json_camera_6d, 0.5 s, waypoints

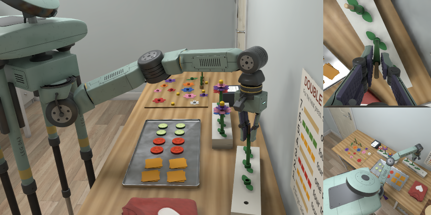R 278 87 1035, 7 91 40, 74 22 -64, 14. Base. Camera 1479, -7 -91 -40
{"arm": {"position": [0.278, 0.087, 1.035], "rotation": [0.670, -0.339, 0.660, 0.739, 0.220, -0.637], "gripper": 0.014}, "base": [0.000, 0.000, 0.000]}

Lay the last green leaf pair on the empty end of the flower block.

{"arm": {"position": [0.278, 0.087, 1.035], "rotation": [0.670, -0.338, 0.661, 0.739, 0.220, -0.637], "gripper": 0.023}, "base": [0.000, 0.000, 0.000]}
